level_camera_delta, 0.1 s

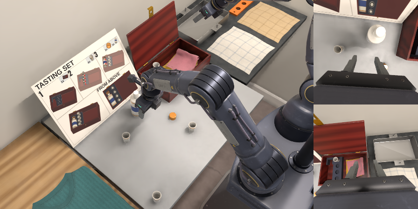R 194 903 1171, -44 82 37, 65 0 76, 45. L -33 1045 765, -13 98 12, 64 -1 77, 54. Base. Camera 1149, 1 80 61, 100 -1 0

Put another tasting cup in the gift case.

L463500463498496498500 B500500500
